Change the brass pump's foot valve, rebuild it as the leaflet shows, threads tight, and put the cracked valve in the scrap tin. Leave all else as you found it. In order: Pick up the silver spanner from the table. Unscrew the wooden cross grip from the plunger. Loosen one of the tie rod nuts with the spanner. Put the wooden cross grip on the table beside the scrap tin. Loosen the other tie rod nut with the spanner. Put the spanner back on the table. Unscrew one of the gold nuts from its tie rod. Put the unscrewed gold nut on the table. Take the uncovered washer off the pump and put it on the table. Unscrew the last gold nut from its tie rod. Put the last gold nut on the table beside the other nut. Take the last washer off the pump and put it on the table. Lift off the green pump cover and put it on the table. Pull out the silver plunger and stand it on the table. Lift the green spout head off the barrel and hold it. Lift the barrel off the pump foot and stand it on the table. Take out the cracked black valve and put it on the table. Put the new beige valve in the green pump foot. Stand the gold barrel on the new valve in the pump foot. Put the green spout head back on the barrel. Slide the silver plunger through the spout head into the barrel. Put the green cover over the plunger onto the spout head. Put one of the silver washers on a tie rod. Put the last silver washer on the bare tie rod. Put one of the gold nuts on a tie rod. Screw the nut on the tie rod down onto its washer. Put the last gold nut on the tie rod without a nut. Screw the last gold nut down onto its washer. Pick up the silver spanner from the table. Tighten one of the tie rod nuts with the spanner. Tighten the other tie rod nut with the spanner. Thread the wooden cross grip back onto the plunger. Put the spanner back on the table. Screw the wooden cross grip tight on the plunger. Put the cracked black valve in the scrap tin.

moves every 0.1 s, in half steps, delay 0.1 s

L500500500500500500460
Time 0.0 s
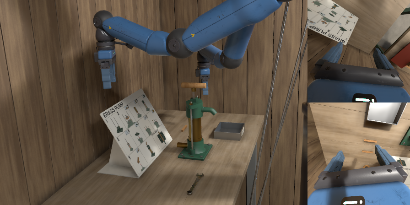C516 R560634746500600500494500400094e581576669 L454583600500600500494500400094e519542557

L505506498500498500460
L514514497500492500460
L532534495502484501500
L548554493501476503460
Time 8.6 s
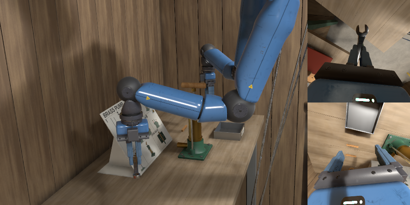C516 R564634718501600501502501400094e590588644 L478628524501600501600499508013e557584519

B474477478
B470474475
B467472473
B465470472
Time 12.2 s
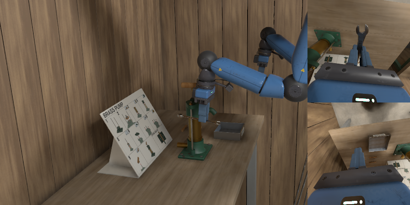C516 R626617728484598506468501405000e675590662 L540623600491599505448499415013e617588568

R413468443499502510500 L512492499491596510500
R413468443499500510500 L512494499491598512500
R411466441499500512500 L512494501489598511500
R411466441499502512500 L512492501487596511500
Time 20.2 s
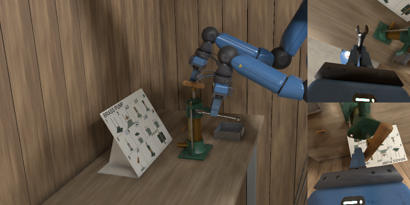C516 R533604669463593506465492407000e630578662 L549618600477597511513492599013e631590563

R476498421
R518498419
R550498431
R574500462
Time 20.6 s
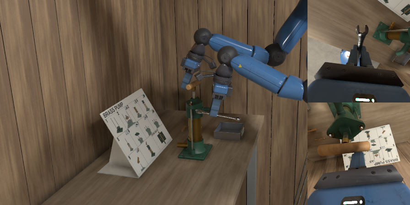C516 R527604654463593507465492407000e625574657 L549618600477597511513492599013e631590563

R584502499
R574504538
R552504567
R516502581
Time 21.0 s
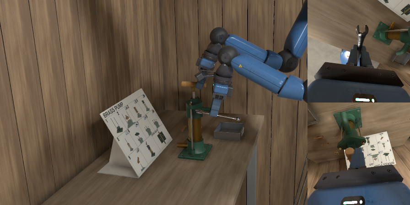C516 R543604652462592506465492407000e638582657 L549618600477597511513492599013e631590563

R479502581
R453500561
R440500537
R445498513
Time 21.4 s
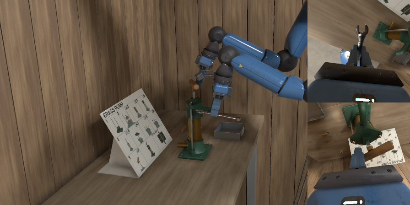C516 R541604668463593506465492407000e636581662 L549618600477597511513492599013e631590563

R462498498
R480498495
hold
hold
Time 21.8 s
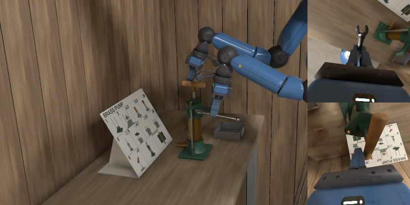C516 R532604670463593506465492407000e629577663 L549618600477597511513492599013e631590563

R502498500
R500496500
R500486500
R500474498500500500540
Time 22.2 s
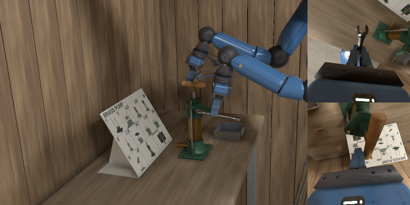C516 R532604670463593506465492407000e629577663 L549618600477597511513492599013e631590563

R502466498500502500540
R504462496500504500540
R509462484504510498540
R516464473508520496540
